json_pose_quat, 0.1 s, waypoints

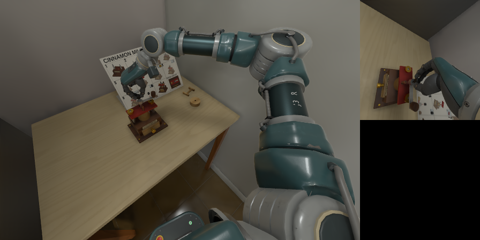R 581 -41 203, 13 -3 -99, 25 97 0, 9, tips 15 32 125, 24 56 125, 6 56 126, -10 43 56, -22 42 51. Base. Camera 125 -34 553, 58 -25 -77, -40 -92 0
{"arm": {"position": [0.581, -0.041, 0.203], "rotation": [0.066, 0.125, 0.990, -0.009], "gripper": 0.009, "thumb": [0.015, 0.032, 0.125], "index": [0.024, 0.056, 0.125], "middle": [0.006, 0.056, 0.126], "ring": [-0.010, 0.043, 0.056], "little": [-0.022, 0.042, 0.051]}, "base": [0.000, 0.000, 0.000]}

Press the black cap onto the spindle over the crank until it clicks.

{"arm": {"position": [0.581, -0.041, 0.204], "gripper": 0.000, "thumb": [0.015, 0.045, 0.121], "index": [0.023, 0.051, 0.124], "middle": [0.006, 0.049, 0.123], "little": [-0.021, 0.040, 0.052]}}
